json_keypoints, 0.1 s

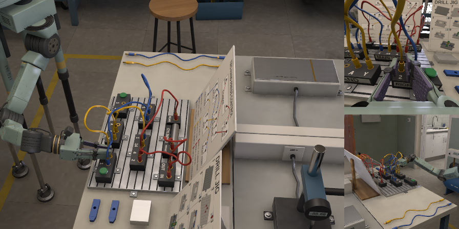R 824 -226 75, 76 62 -20, 64 -77 2, 20. Base. Camera 1672 -865 1199, -48 56 -68, 77 64 -2
{"arm": {"points": [733.0, -300.0, 99.5, 811.3, -210.2, 74.9, 836.7, -241.0, 75.7]}, "base": [0.0, 0.0, 0.000]}

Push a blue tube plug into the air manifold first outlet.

{"arm": {"points": [729.1, -303.1, 103.6, 807.4, -213.3, 78.9, 832.7, -244.0, 79.7]}, "base": [0.0, -0.2, 0.000]}
